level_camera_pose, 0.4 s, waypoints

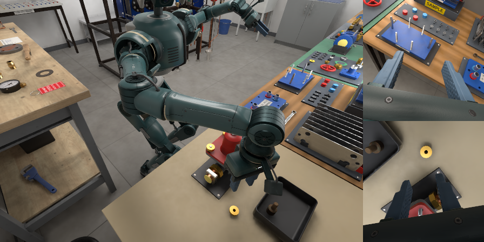R 164 448 253, 1 100 0, -94 1 -33, 38. L 458 308 1065, 76 55 -35, -42 1 -91, 60. Base. Camera 1354, 1 67 74, 100 -1 0
R541612313501600500406501467038 L614577516576555465458501409060 B500500500

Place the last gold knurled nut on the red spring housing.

R541634307501600500429501430038
